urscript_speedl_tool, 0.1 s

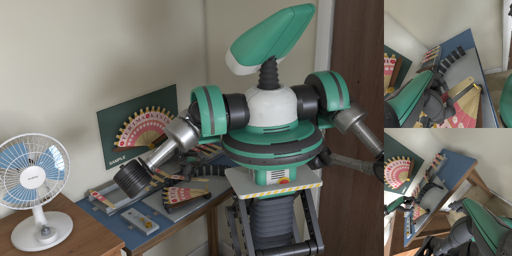R 269 907 1469, -91 23 -35, -19 53 83, 96, tips 15 -12 123, 21 106 124, 4 106 125, -13 107 122, -28 104 102. L -60 941 1524, 1 100 -1, -36 -1 -93, 9, tips 18 -29 107, 18 -62 109, 6 -44 68, -10 -41 61, -21 -40 55. Base. Camera 1015, -2 42 91, 100 6 0

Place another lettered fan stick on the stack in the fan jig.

speedl(in_tool([0.000, 0.000, 0.000, 0.00, 0.00, 0.00]), a=5) # right
rq_move(0) # right
set_thumb([0.000, 0.000, 0.000]) # right
set_index([0.000, 0.000, 0.000]) # right
set_middle([0.000, 0.000, 0.000]) # right
set_ring([0.000, 0.000, 0.000]) # right
set_little([0.000, 0.000, 0.000]) # right
speedl(in_tool([-0.005, 0.008, 0.007, 0.05, -0.07, 0.00]), a=5) # left
rq_move(241) # left
set_thumb([0.000, 0.000, 0.000]) # left
set_index([0.000, 0.000, 0.000]) # left
set_middle([0.000, 0.000, 0.000]) # left
set_ring([0.000, 0.000, 0.000]) # left
set_little([0.000, 0.000, 0.000]) # left
set_base([0.000, 0.000, 0.00])
